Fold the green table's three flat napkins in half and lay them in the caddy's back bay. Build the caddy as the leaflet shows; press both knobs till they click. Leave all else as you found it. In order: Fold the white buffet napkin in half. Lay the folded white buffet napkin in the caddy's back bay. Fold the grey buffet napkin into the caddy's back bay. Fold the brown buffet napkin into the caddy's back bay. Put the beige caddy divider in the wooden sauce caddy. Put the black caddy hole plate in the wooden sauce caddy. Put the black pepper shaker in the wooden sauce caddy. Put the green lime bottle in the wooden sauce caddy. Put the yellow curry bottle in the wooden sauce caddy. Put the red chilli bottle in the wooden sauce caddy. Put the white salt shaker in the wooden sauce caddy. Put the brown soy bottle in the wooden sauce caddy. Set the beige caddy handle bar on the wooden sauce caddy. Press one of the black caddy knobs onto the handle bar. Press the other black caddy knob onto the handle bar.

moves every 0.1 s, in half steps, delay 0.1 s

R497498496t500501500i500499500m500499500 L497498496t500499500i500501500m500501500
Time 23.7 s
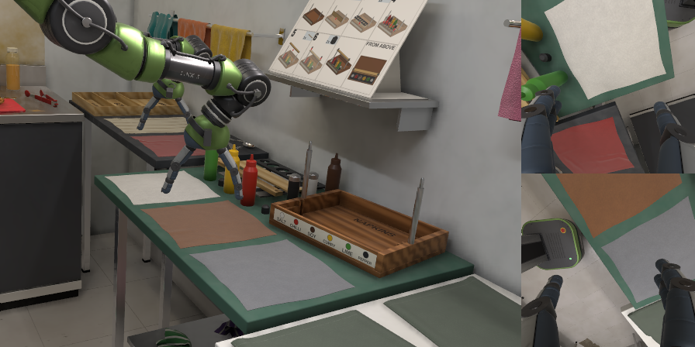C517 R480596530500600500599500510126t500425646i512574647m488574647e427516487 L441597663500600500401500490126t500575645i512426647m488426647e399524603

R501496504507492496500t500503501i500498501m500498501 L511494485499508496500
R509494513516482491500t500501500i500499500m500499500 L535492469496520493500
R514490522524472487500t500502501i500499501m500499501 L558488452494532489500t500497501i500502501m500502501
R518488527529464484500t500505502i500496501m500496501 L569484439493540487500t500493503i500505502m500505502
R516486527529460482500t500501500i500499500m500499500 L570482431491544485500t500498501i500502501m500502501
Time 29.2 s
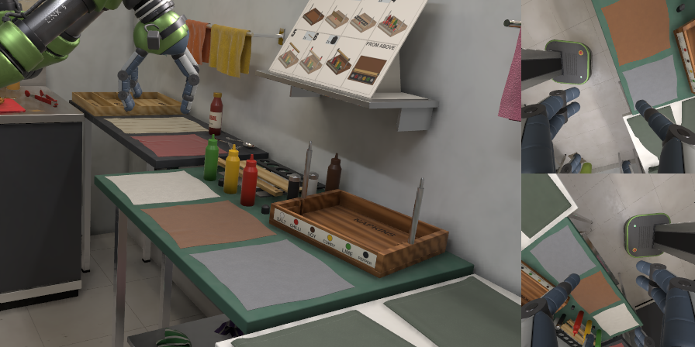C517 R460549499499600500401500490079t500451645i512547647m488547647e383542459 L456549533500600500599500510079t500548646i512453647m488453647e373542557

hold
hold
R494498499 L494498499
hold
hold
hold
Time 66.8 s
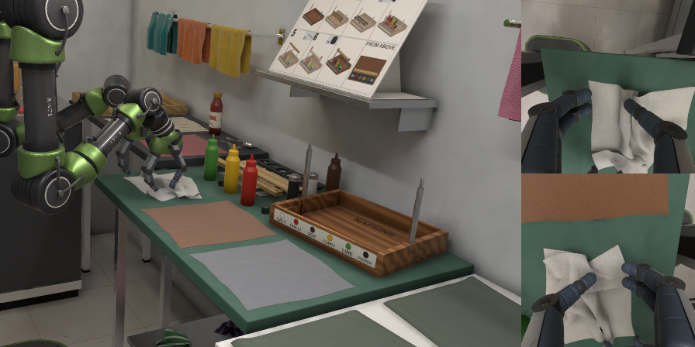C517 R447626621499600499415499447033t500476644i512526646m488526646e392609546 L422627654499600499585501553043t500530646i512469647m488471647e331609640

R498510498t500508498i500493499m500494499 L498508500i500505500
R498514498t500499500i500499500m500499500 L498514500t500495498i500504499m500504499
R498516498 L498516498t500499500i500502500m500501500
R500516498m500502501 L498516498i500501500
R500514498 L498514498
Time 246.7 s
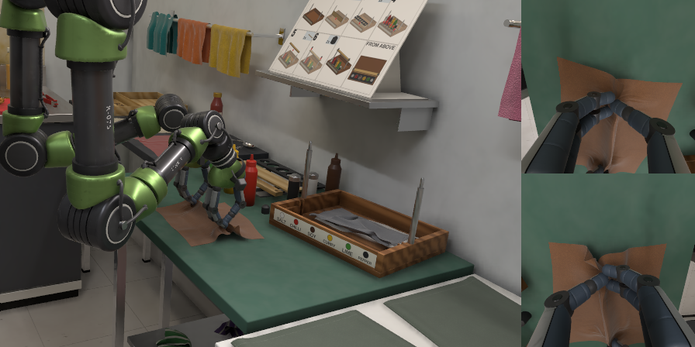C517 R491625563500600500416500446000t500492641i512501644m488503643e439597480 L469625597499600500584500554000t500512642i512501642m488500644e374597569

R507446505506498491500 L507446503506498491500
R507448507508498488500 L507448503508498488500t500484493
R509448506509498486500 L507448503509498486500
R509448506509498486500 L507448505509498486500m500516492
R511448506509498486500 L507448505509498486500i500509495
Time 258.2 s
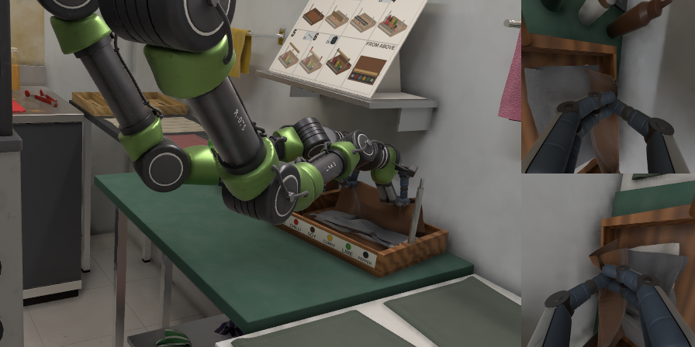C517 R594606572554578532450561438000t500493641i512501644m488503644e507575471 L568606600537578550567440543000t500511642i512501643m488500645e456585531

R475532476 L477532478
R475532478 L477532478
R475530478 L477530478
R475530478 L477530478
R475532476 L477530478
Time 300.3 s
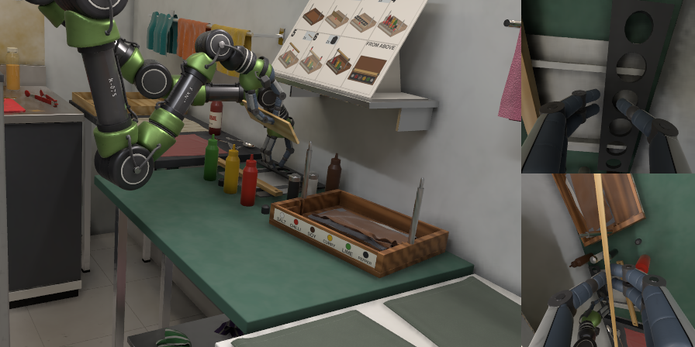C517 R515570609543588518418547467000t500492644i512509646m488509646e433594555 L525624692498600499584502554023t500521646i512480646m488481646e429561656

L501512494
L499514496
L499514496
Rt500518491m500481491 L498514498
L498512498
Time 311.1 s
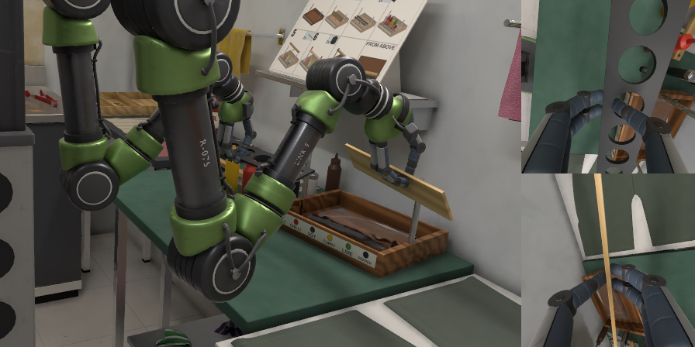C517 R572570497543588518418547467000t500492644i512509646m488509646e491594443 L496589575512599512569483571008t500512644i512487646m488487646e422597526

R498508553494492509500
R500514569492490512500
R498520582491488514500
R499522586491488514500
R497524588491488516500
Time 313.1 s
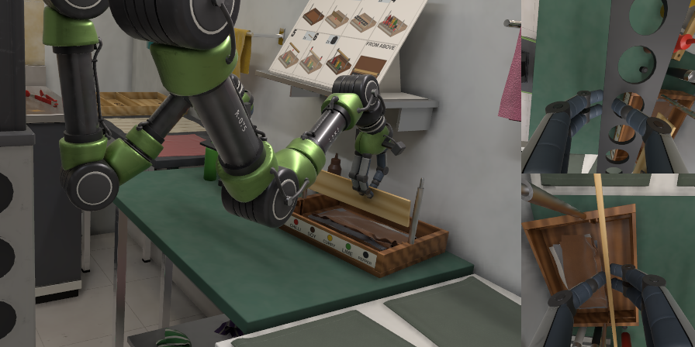C517 R570597554506600503424506436000t500491645i512508646m488508646e508577476 L496589575512599512569483571008t500512644i512487646m488487646e422597526

R506544529495496507500
R504534518497500507500
R502520510
hold
R500502500500500500500
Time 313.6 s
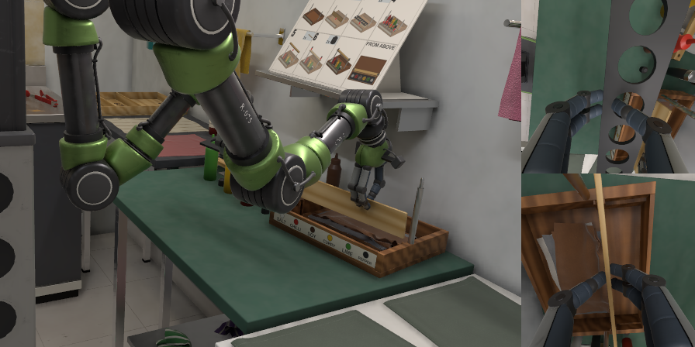C517 R571606561500600500425500433000t500491645i512508646m488508646e510572481 L496589575512599512569483571008t500512644i512487646m488487646e422597526

hold
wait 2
R500500498
R500504500
R500508500500500498500
R500510500
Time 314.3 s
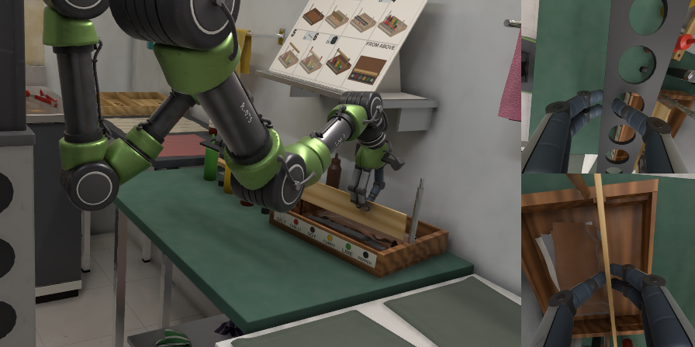C517 R571607561500600499425500433000t500491645i512508646m488508646e510572481 L496589575512599512569483571008t500512644i512487646m488487646e422597526

R498508500
R496506501
hold
R496502501500500502500
R500504498501500504500
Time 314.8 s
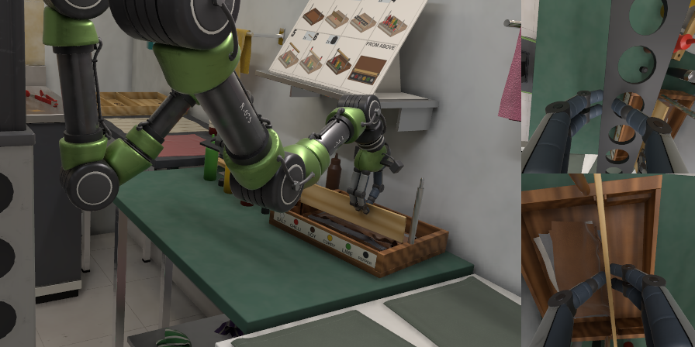C517 R571608562501600499425500433000t500491645i512508646m488508646e510572481 L496589575512599512569483571008t500512644i512487646m488487646e422597526

R502506498
R502508498501500504500
R502510498
R502512498501500504500
R502514498
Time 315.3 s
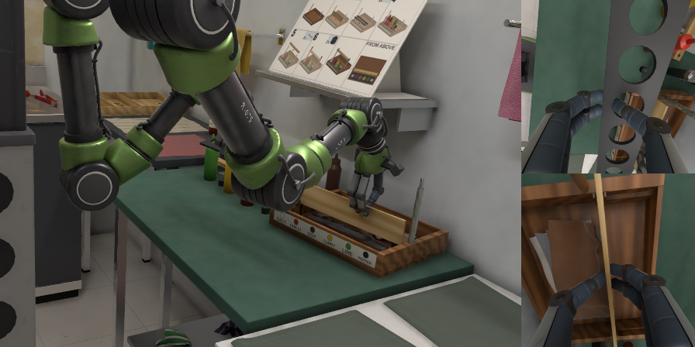C517 R571610562499600499425499433000t500491645i512508646m488508646e511572481 L496589575512599512569483571008t500512644i512487646m488487646e422597526

R500514498499500504500
R500514500
R500510500498500502500
hold
Rt500518491m500482491
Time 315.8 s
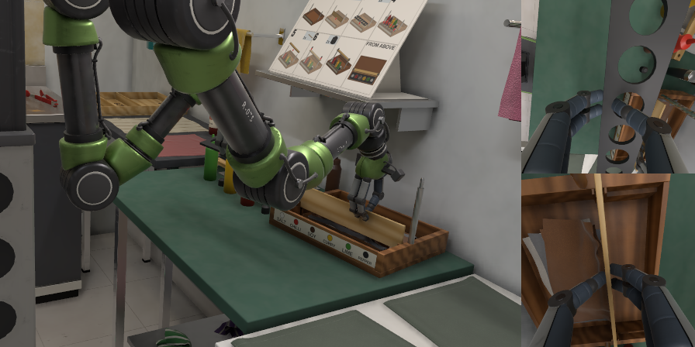C517 R572613562497600498425496433000t500491645i512508646m488508646e511571481 L496589575512599512569483571008t500512644i512487646m488487646e422597526

hold
hold
R499502496498500500500
R497506496
R497510495
R497512496498498502500
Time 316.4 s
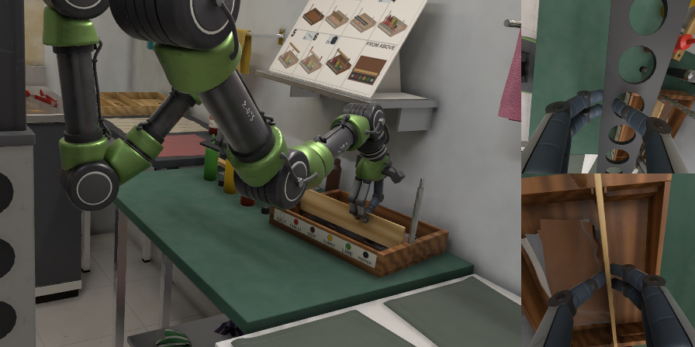C517 R572614562496600497425495433000t500491645i512508646m488509646e511571482 L496589575512599512569483571008t500512644i512487646m488487646e422597526

R497514496
R499514496
R499514496
R499514496
R497512496
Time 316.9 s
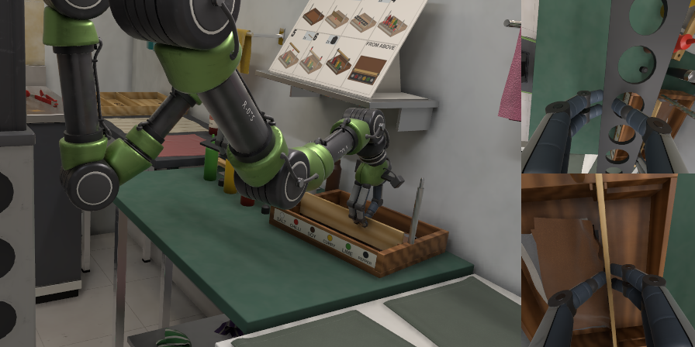C517 R572617562495600497426494433000t500491645i512509646m488508646e512571482 L496589575512599512569483571008t500512644i512487646m488487646e422597526

R497510496
R497508496
R497508496
R497508496
R497508496
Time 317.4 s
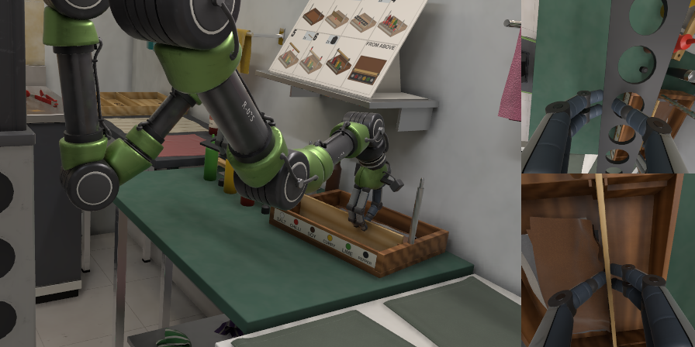C517 R572619562495600497426494433000t500491645i512508646m488508646e511571481 L496589575512599512569483571008t500512644i512487646m488487646e422597526

R497510496
R497512496
R500498498
hold
hold
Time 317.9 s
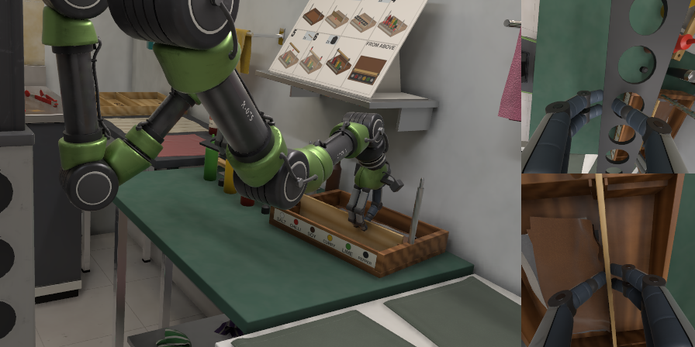C517 R572619562496600497426495433000t500491644i512508646m488508646e512571482 L495589575512599512569483571008t500512644i512487646m488487646e422597526

hold
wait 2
R497500496t500513494i500487494m500487494
Rt500504499i500496499m500496499
Rt500499500i500501500m500501500
R497500496498500500500t500498500i500502500m500502500
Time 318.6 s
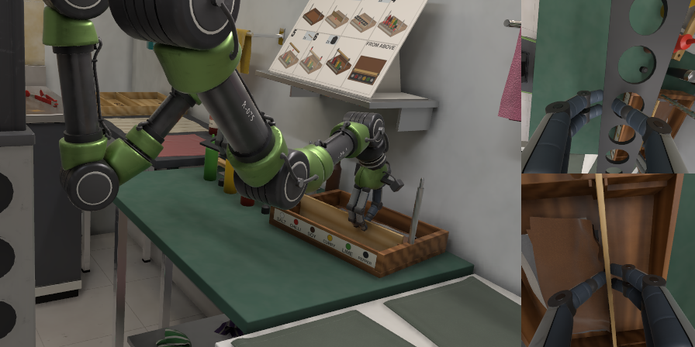C517 R572619562495600497426494433001t500490645i512509646m488509646e512571482 L496589575512599512569483571008t500512644i512487646m488487646e422597526

Rt500497500i500503500m500503500
Rt500496500i500505500m500504500
Rt500494500i500506500m500506500 Lt500484493m500517492
hold
hold
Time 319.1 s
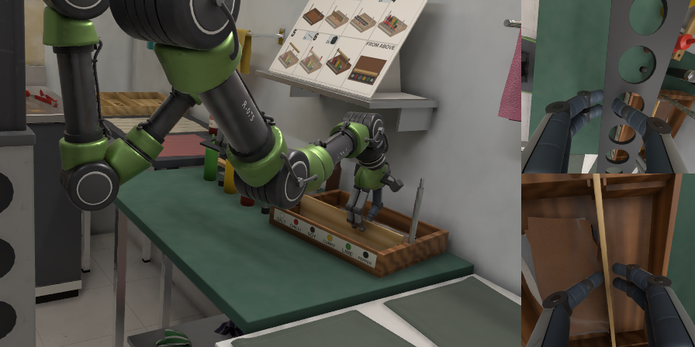C517 R572619562495600496426493433013t500484645i512515646m488514646e512571482 L496589575512599512569483571008t500512645i512487646m488487645e422597526

hold
Rt500498500i500502500m500503500
R500496498
R500494498
hold
hold
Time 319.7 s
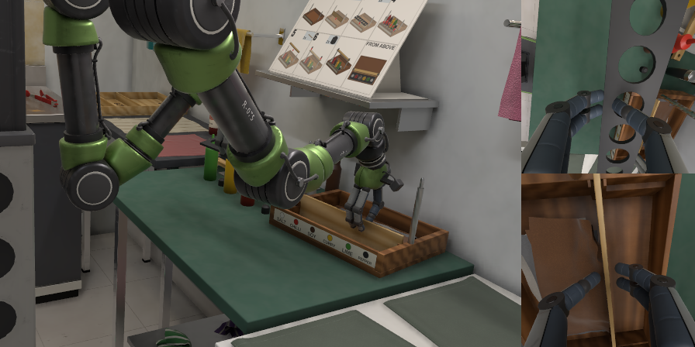C517 R572619562495600496426494433020t500481645i512518646m488519646e512571482 L496589575512599512569483571008t500512645i512487646m488487645e422597526

hold
R498494498502500500500t500498500i500502500m500501500
R500480498504500497500
R499460496507500495500t500497500i500503500m500503500
R494436479510500490500
R486416458512500487500t500497500i500503500m500503500
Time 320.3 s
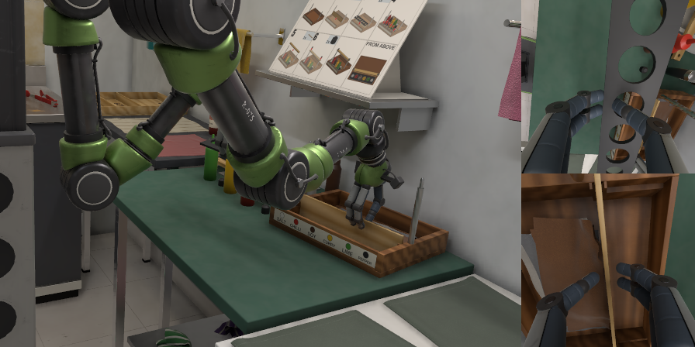C517 R572616562496600497426495433024t500479645i512520646m488520646e511571481 L496589575512599512569483571008t500512645i512487646m488487645e422597526

R481410434512502487500
R479412416512506487500t500498500i500502500m500502500
R481420404510510488500
R482428398510514488500t500499500i500502500m500502500 L502498498
R485436393508518488500 L511500496498500500500
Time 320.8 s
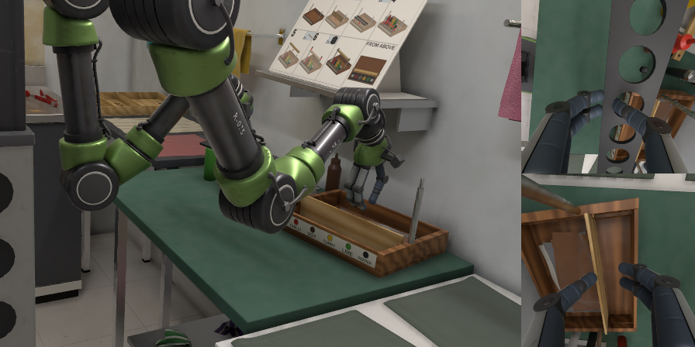C517 R569601551505600505425507435031t500475645i512523646m488523646e506580472 L496589575512599512569483571008t500512645i512487646m488487645e422597526

R486442389508522490500t500499500i500502500 L527500493496500503500
R489448384506524491500t500499500 L549504488493502505500t500482492i500515494m500516493
R493452381504524491500t500498500m500501500 L566508485491502508500
R499456380502524491500i500501500 L578514480490504510500
R501458380503524493500i500501500m500502500 L582518480488502511500
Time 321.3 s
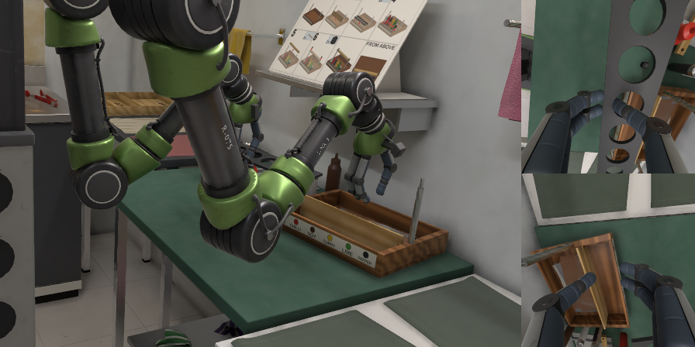C517 R567589530513599510418517446034t500474645i512525646m488525646e500587461 L501590574509599509569487571008t500512645i512487646m488487645e428596528

R504462379503522493500t500499500i500501500 L581520478488504511500
R506466378503522493500t500499500i500502500 L582522480488502511500
R508470378503522493500m500501500 L579526478488504511500
R513472379501522496500t500499500m500501500 L579530478488502511500
R513478389501520496500 L577534477486502511500
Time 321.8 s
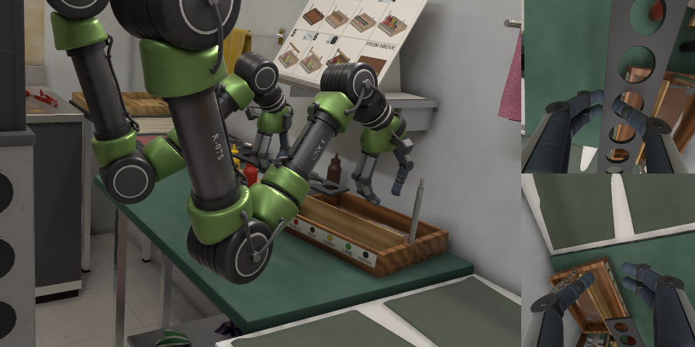C517 R568582508520598510411522459037t500472645i512527646m488527646e497591451 L517594570501600501571498570008t500512645i512487646m488487645e441593532

R513482402499516496500 L575536477486502511500
R511488422500514498500 L573540477486504511500
R507490444500510498500 L569544478488504511500
R504494467 L565550479488504511500
L561554478487502509500
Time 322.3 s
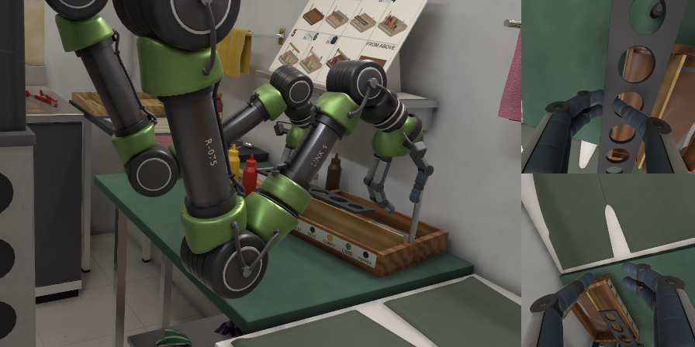C517 R570579490523597509408524469039t500472645i512527646m488527646e495593444 L532601565493599492572511568008t500512645i512487646m488487645e452589534

L555552479489502508500
L545548481491502506500
R498498498 L534538487493502505500
L524528489
L513516493
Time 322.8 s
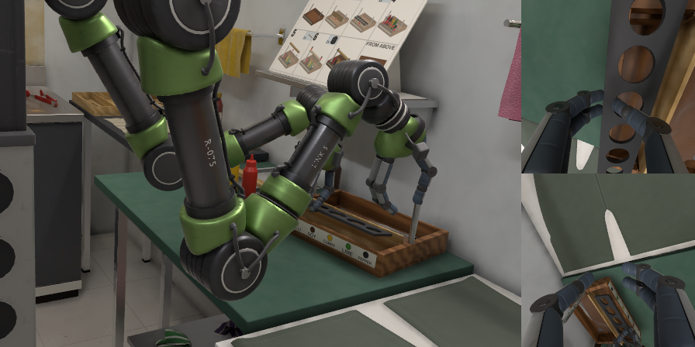C517 R571579488523597508408524470039t500472645i512527646m488527646e495593444 L542611561486598485573520566008t500512645i512487646m488487645e460585535

hold
hold
hold
L500498500
L502502502496500499500
L505504505494500499500
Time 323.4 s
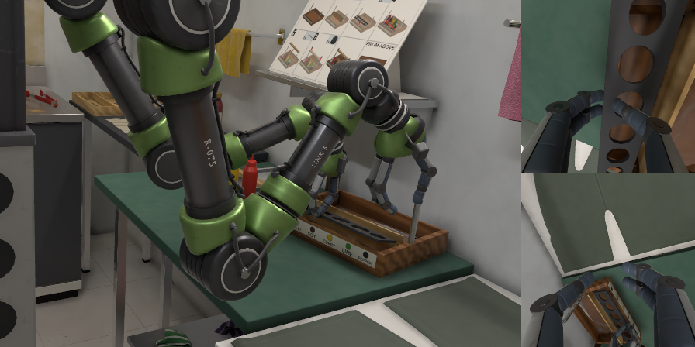C517 R571579488523597508408525470039t500472645i512527646m488527646e495593444 L544614561486598484573521565008t500512645i512487646m488487645e461584535

L507506507492500502500
L507508507490500502500
L504506509493500504500
L500504510
L498500509496500503500
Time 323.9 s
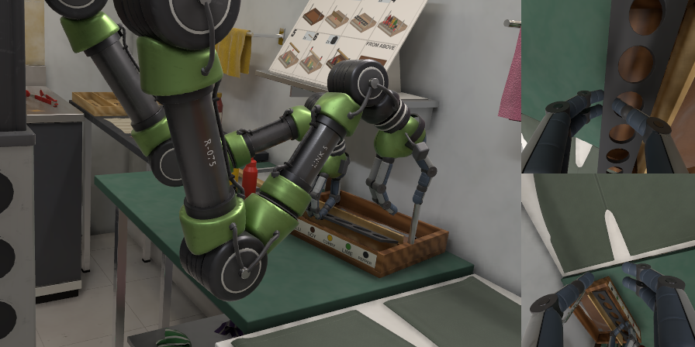C517 R571579488523597508408525470039t500472645i512527646m488527646e495593444 L545615561485597480572525564008t500512645i512487646m488487645e463583537

L499500504499500504500
L500500502
L502504502501500506500
L504504501499500506500
L505506503497500507500
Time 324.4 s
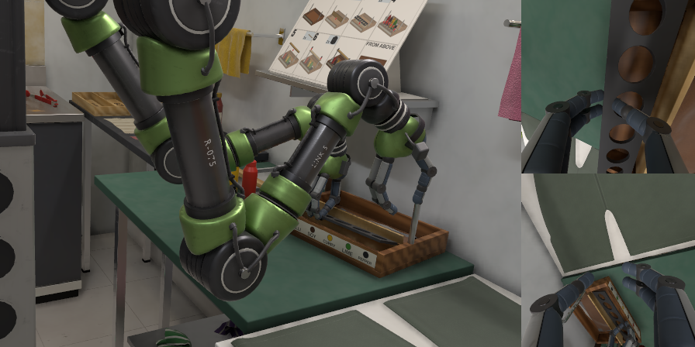C517 R571579488523597508408525470039t500472645i512527646m488527646e495593444 L546616563482596478572528564008t500512645i512487646m488487645e464582538

L505508503
L505508505497500505500
L505506505
L505506505
L503504504498500500500
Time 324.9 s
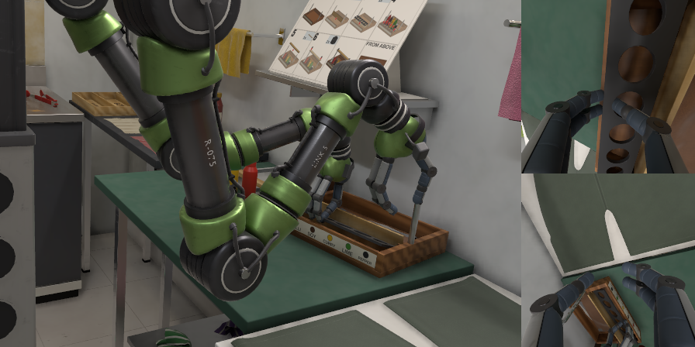C517 R571579488523597508408525470039t500472645i512527646m488527646e495593444 L547617564478595477570532563008t500512645i512487646m488487645e467580539

hold
hold
hold
L500500500t500485492i500513495m500514494
Lt500493497i500506498m500506498
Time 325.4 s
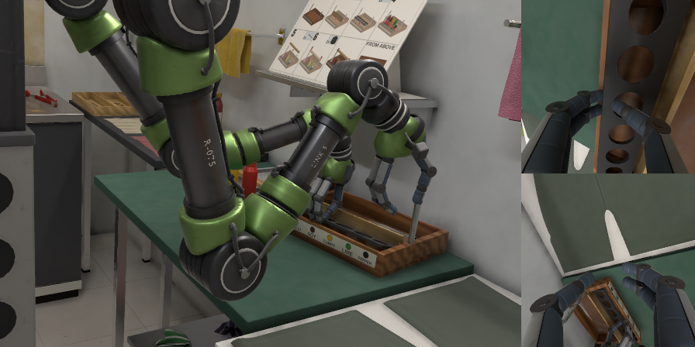C517 R571579487523597508408525470039t500472645i512527646m488527646e495593444 L547618564478594476570533563008t500512645i512487646m488487646e467580540

Lt500501500i500499500m500499500
Lt500502501i500499500m500499500
Lt500503500i500498499m500498499
Lt500504500i500497500m500498500
Li500498500m500498500
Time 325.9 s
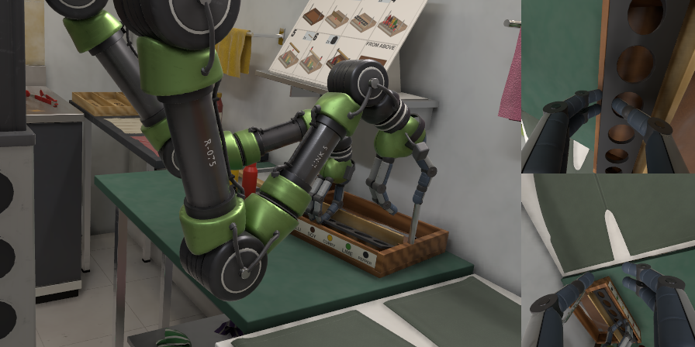C517 R571579488523597508408525470039t500472645i512527646m488527646e495593444 L547618564478594476570533563014t500515645i512484646m488484646e467580540

Lt500503500
Lt500504500i500498500m500498500
hold
hold
hold
Lm500499500
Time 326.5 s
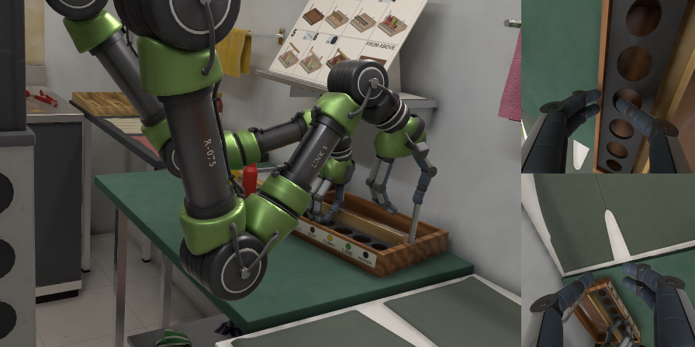C517 R571579488523597508408525470039t500472645i512527646m488527646e495593444 L548618564478594476570533563023t500520645i512481646m488481646e467580540

Lt500501500i500499500
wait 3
L495480497504500497500t500501500i500499500m500499500
L489462494507498495500t500503500i500497500m500497500
L467442500514494489500
L445434513518490486500t500503500i500497500m500497500
L425438533519488484500
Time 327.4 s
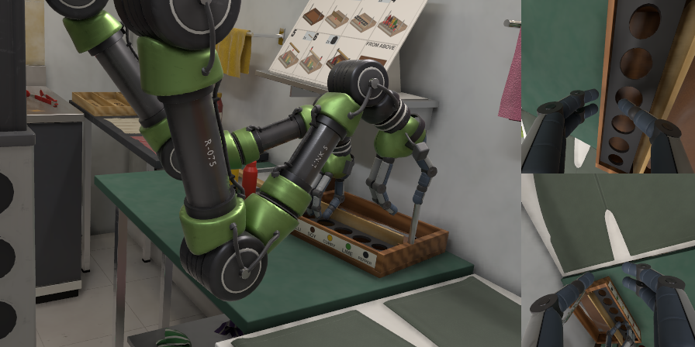C517 R571579488523597508408524470039t500472645i512527646m488527646e495593444 L546614564480596479571529565028t500523645i512478646m488478646e466581539

L414448552520488486500t500502500i500498500m500497500
L412462569518490486500i500498500
L416470580518490488500t500503500i500497500m500497500
L426474588518490486500
L436476596520490486500t500504500i500496500m500496500
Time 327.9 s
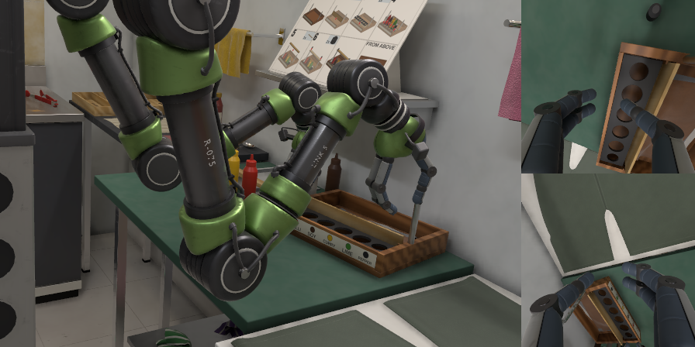C517 R571579487523597508408525470039t500472645i512527646m488527646e495593444 L534605572491599489568514572034t500526645i512475646m488475646e454587538

L447478602522490486500
L454482607522490486500i500497500
L467486613520490486500t500501500
L478490615518490488500t500501500
L496496615514492489500
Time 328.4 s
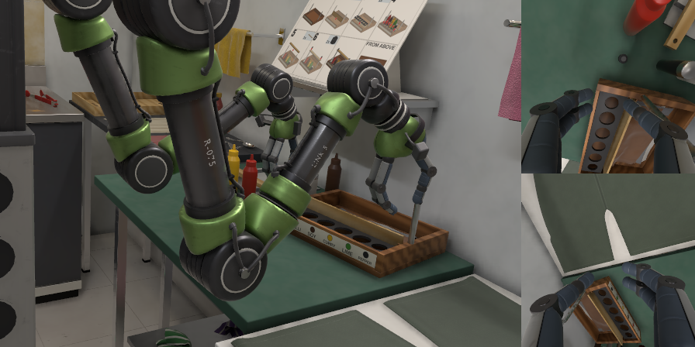C517 R571579488523597508408525470039t500472645i512527646m488527646e495593444 L522601594502600502563497578043t500530645i512471647m488471646e446590541

L516502611511494492500
L536510607509496494500
L550518600507496495500
L559530592
L561542582
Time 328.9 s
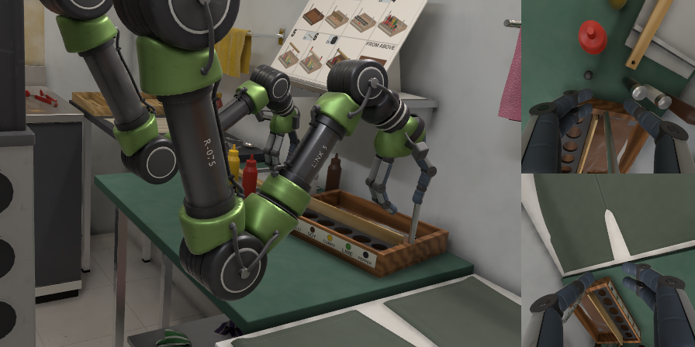C517 R571579488523597508408525470039t500472645i512527646m488527646e495593444 L526602615507599509559489580043t500531645i512470647m488471646e450586549

L551556559504500497500
L534564538
L518562519
L507550507
L502532500
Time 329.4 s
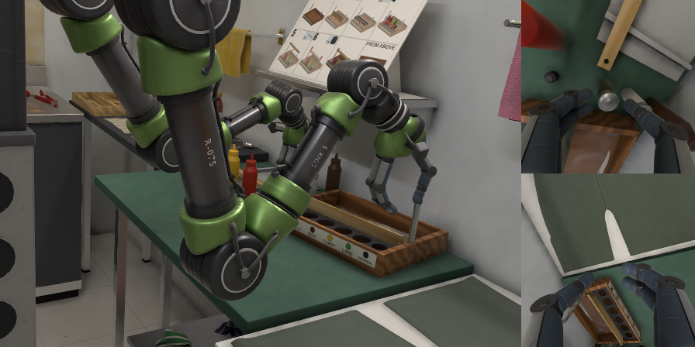C517 R571579488523597508408525470039t500472645i512527646m488527646e495593444 L535612627508599511559487580043t500531645i512470647m488471646e455582554

L500516498
hold
hold
hold
Lt500496500i500504500m500503500
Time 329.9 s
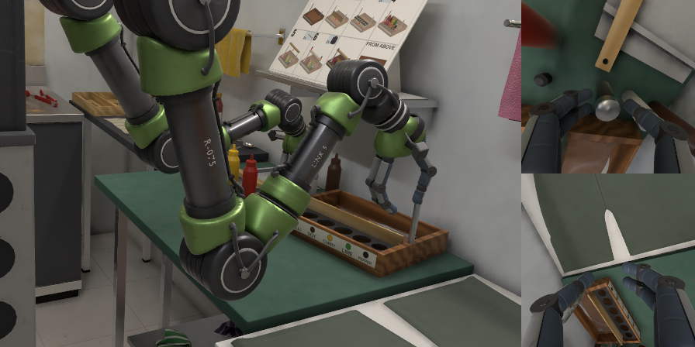C517 R571579488523597508408525470039t500472645i512527646m488527646e495593444 L535616627508599511559486580043t500531645i512470647m488471646e455582554

Lt500488500i500512500m500511500
Li500512500m500511500
Lt500489500i500511500m500511500
Lt500497499i500502499m500502499
Lt500492496i500505497m500506497
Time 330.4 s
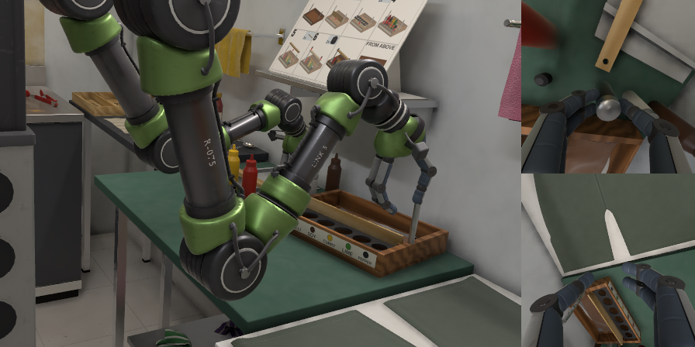C517 R571579488523597508408525470039t500472645i512527646m488527646e495593444 L535616627508599511559486580026t500522646i512480647m488479647e455582554

Lt500486494i500509496m500510496
Li500510496
Lt500487495i500511496m500512496
hold
Li500511497
